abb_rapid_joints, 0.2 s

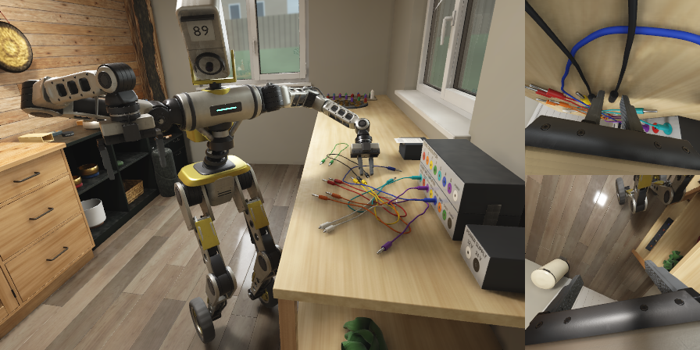R joints -6 108 26 121 -64 97 -142, 314 -344 260, 0 0 -100, 0 100 0, 110. L joints 105 115 -128 95 127 -49 -80, 305 503 17, 53 -42 -73, 62 79 0, 29. Torso joints 353. Base. Camera 1064 -433 507, -80 47 -38, 53 85 -6
T_ROB_R: MoveAbsJ [-5.7,107.7,26.2,121.0,-64.4,97.3,-142.3], vmax, fine, tool0;
T_ROB_R: g_MoveTo 110.0;
T_ROB_L: MoveAbsJ [105.5,115.1,-127.8,95.0,127.3,-49.4,-79.8], vmax, fine, tool0;
T_ROB_L: g_MoveTo 28.5;
Set_torso [353.3];
Set_base [0.0,0.0,0.0];

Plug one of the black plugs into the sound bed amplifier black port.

T_ROB_L: g_MoveTo 0.0;
Set_base [0.1,0.1,0.0];
